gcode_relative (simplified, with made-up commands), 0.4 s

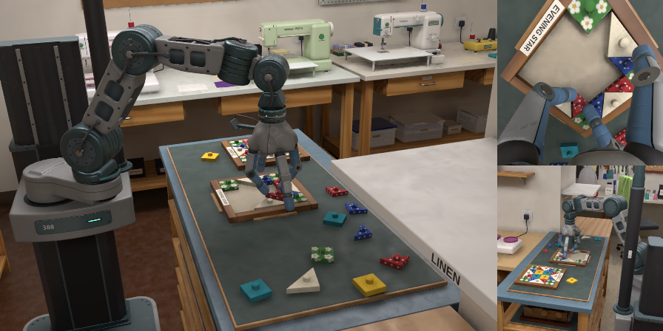R 369 505 51, 0 0 -100, 0 100 0, 21, tips 0 -20 157, 107 0 151, 0 20 158, -106 0 151. Base. Camera 1373 183 547, -89 23 -39, 27 96 -4

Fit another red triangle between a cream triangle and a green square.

G91 G1 X8.2 Y4.1 Z-2.9 A0.0 B0.0 C0.0 S5.7
